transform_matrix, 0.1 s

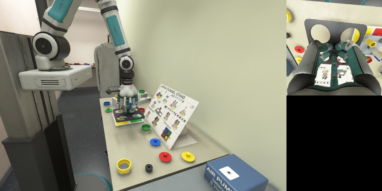R 408 -19 160, 1 -1 -100, 56 83 0, 20, tips 0 -18 145, 17 -6 144, 10 15 144, -11 15 145, -18 -5 144. Base. Camera 442 -684 473, 7 94 -32, 100 -7 2
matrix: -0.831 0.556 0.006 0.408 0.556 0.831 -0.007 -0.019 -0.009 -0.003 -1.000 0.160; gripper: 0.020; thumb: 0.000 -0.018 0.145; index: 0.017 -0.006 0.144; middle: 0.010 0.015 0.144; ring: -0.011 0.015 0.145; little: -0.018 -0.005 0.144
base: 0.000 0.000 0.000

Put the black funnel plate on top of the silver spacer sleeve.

matrix: -0.836 0.549 0.001 0.405 0.549 0.836 0.001 0.026 -0.001 0.002 -1.000 0.187; gripper: 0.006; thumb: 0.000 -0.007 0.139; index: 0.001 -0.001 0.136; middle: 0.002 0.003 0.136; ring: -0.001 0.001 0.136; little: -0.003 -0.001 0.135
